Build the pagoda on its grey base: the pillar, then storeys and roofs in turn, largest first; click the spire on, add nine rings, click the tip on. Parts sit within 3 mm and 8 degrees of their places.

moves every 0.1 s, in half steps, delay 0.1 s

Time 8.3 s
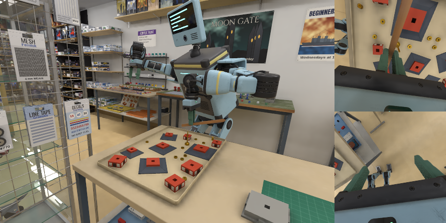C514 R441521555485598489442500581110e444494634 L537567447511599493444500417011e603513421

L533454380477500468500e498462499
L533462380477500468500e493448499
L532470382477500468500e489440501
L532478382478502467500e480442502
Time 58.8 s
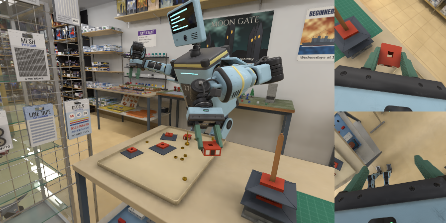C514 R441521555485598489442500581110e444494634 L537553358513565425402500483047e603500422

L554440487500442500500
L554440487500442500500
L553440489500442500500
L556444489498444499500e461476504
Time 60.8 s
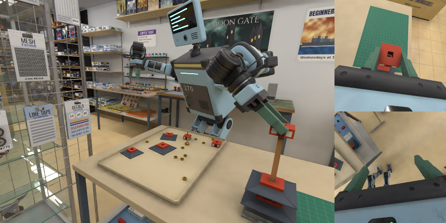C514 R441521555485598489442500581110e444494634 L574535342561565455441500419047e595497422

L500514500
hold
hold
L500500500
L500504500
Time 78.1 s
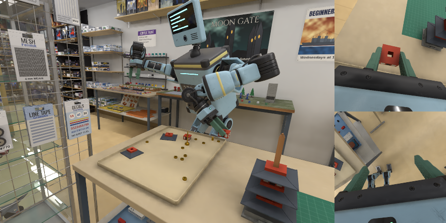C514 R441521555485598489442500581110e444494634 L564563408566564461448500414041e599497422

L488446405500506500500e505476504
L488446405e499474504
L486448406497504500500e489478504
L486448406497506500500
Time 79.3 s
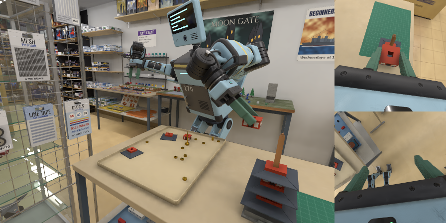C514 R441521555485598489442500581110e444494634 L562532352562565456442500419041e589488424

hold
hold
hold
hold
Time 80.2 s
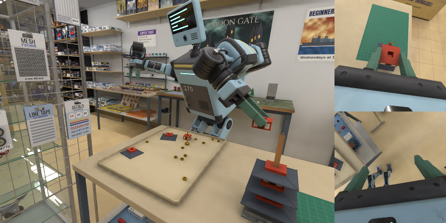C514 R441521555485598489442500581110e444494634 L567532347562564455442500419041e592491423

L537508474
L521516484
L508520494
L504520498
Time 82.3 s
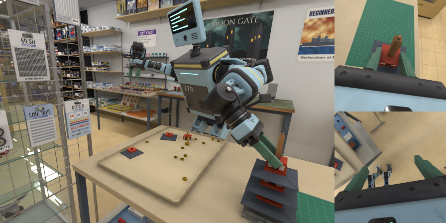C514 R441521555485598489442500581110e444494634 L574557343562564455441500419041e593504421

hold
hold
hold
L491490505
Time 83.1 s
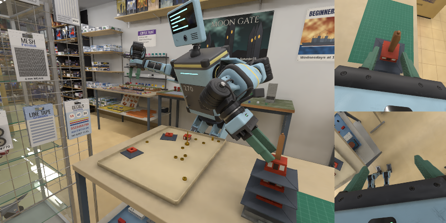C514 R441521555485598489442500581110e444494634 L568551348562564455441500419052e592500421

L440492593500492500500e482484500
L443512608501490498500
L444524617501488498500
L445530621502486501500e465504502
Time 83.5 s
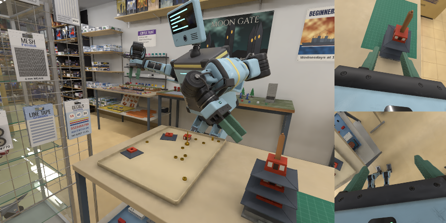C514 R441521555485598489442500581110e444494634 L555550369565564458446500416052e588499422

L444532622502486501500e451494506
L444532622501486498500e439486512
L444532622501486498500e429482517
L444530622502486501500e430486520
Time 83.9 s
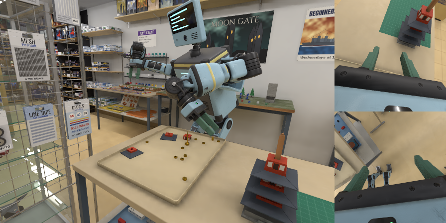C514 R441522555485598490442500581110e444494634 L543557395568564464454500411052e576496424

L444530622502486501500e424488526
L446532623503486500500e419502529
L443532624502486501500e416500537
L444534622500484500500e416506543
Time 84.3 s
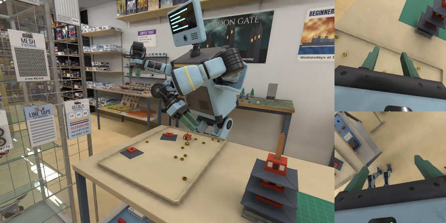C514 R441521555485598489442500581110e444494634 L531563422571564471462500407052e559495431

L443530621500484500500e419518545
L444532622502486501500e426528546
L444534622502488501500e427534551
L445534618502488501500e430534557
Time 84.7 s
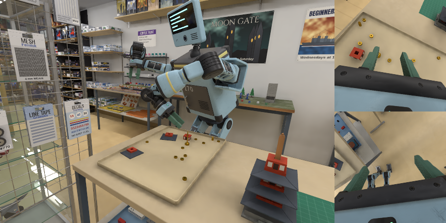C514 R441521555485598489442500581110e444494634 L519569448574564478472500404052e542500441

L450538609502488501500
L462542585500488500500
L480546550
L491536521502496501500
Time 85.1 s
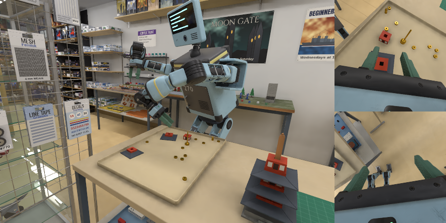C514 R441521555485598489442500581110e444494634 L509578469576564485480500402052e531509452

L498518506
hold
L500500500500500500500
hold
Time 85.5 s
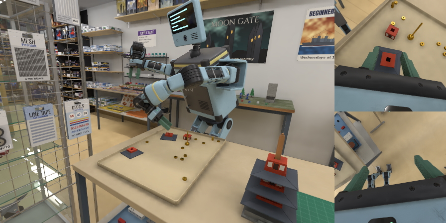C514 R441521555485598489442500581110e444494634 L509581471575564486481500402052e531511452

hold
L500520497
L498538496
L500544497e493524512
L498538499
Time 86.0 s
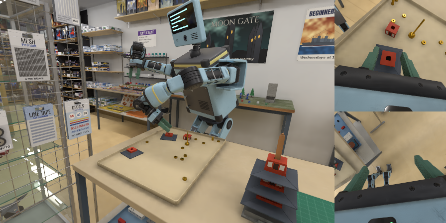C514 R441521555485598489442500581110e444494634 L508587470576564486481500402052e530515454

L500522500
L500508500
hold
hold
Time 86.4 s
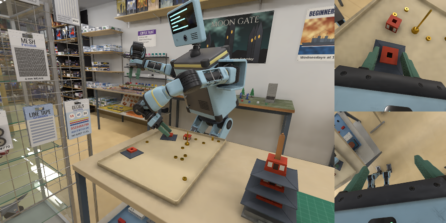C514 R441521555485598489442500581110e444494634 L508591470575564486481500402052e530517455

L500500500500500500460
L500500500500500500460
L500500500500500500460
L500500500500500500490
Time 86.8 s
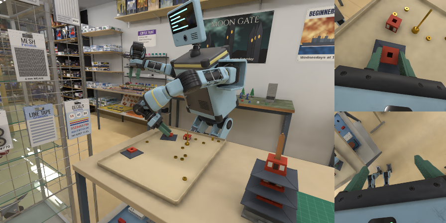C514 R441521555485598489442500581110e444494634 L508591470575564486481500402039e530517455

L501496498500500500490
L501478498500500500490
L502456491500502500500
L509438466500506500500
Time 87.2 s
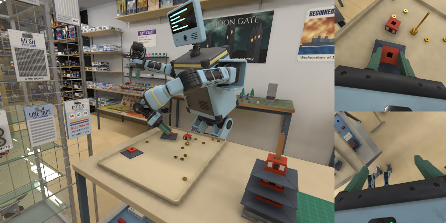C514 R441521555485598489442500581110e444494634 L509586469575564485481500402039e531513453

L522430438500508500500e530442460
L531430414500510500500
L535436400500514500500
L538438394498514499500
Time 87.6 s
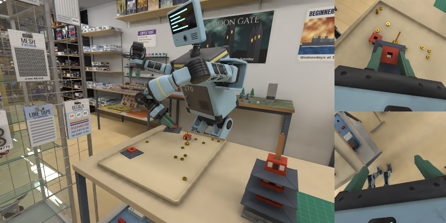C514 R441521555485598489442500581110e444494634 L515571452573565479473500404039e541501443

L538440394498514499500e559452460
L538442394500514500500e560454464
L540446394500514500500e562460465
L545450392500512497500e562468471
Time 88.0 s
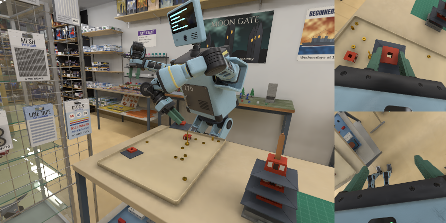C514 R441522555485598489442500581110e444494634 L523559429571564472463500407039e554492434

L543450390498512499500e560466477
L546454390500512500500
L547452391500512500500
L549458390500512500500
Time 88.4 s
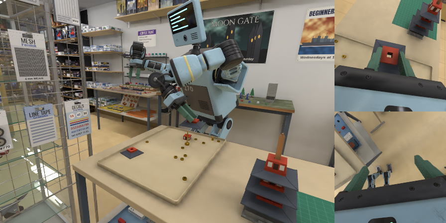C514 R441521555485598489442500581110e444494634 L533548404569564466455501411039e568486429

L549458390497510500500e553482489
L549458390497510500500e546486491
L547458391500510500500e539490493
L549460390500510500500e533496494
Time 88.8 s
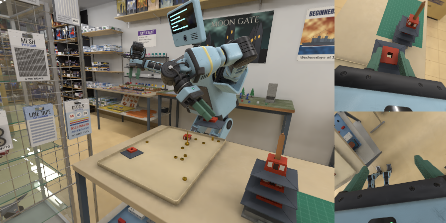C514 R441521555485598489442500581110e444494634 L544539380566564461449501414039e578483427

L549460390497510500500e530508491
L549466398497510500500e526514490
L548472413498510499500e526520490
L543480435
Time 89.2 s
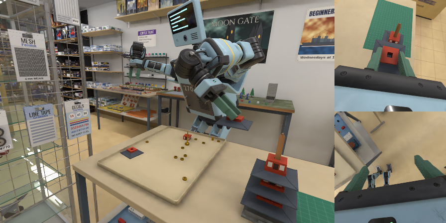C514 R441521555485598489442500581110e444494634 L555531359563564456443501418039e584486425

L535490457499504502500
L518498478
hold
hold
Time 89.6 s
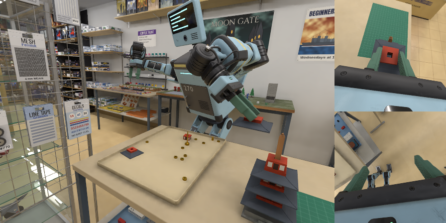C514 R441521555485598489442500581110e444494634 L560530353562564455441500419039e587487424

hold
hold
hold
L514500489
L531500478e518514494
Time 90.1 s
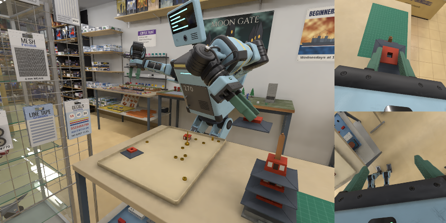C514 R441521555485598489442500581110e444494634 L560530352562564455441500419039e587487424

L543502473e525518492
L545502470e524510496
L545502470
L541504472498500499500
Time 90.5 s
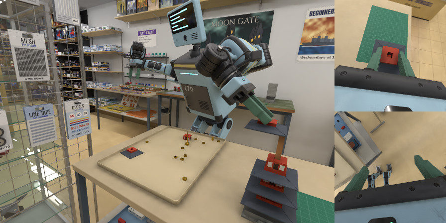C514 R441521555485598489442500581110e444494634 L569531346562564455441500419039e593490423

L529508480
L512516492
L504520498
L500520500e504520495
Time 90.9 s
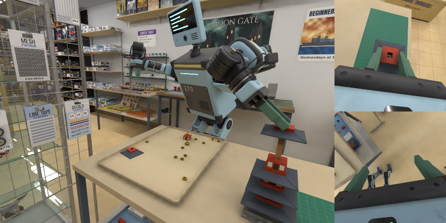C514 R441521555485598489442500581110e444494634 L574533343562564455441500419039e594492423

L500512500
hold
hold
hold
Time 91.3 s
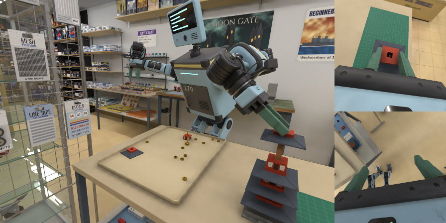C514 R441521555485598489442500581110e444494634 L574535343562564455441500419039e595494422

L497526500
L497550500
L498556499
L498548499502500501500
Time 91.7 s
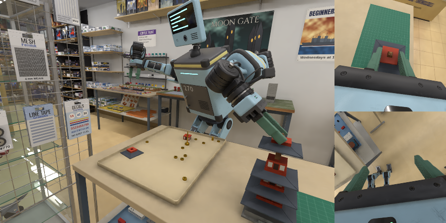C514 R441521555485598489442500581110e444494634 L574544343562564455441500419039e594498422

L497538500
L497526500
L500512500
hold
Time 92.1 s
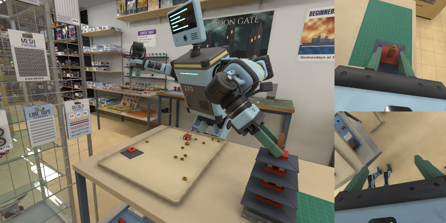C514 R441521555485598489442500581110e444494634 L573549343562564455441500419039e593500421

hold
L500504500500500500511
hold
hold
hold
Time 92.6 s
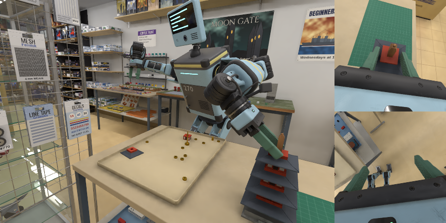C514 R441521555485598489442500581110e444494634 L573550343562564455441500419050e593500421

L494492508
L480480518
L467478540e502478501
L459486572500498500500
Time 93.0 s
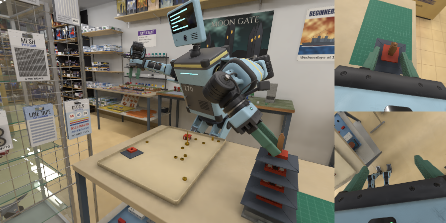C514 R441521555485598489442500581110e444494634 L571547345562564455441500419050e593498422

L460500596500496500500
L463514612500494500500
Re500502500 L465522619e508498499
L465526621503494500500e497500500
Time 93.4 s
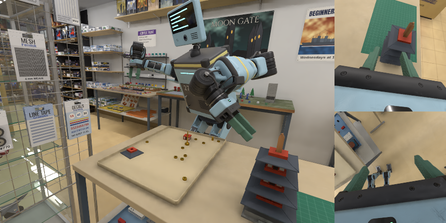C514 R441521555485598489442500581110e444494634 L562548367563564456443499418050e597496422

L465524621503494500500e487504500
L464524623501494498500e473496501
Re502496501 L464526623501494498500e458482504
L464526623502494501500e447478508
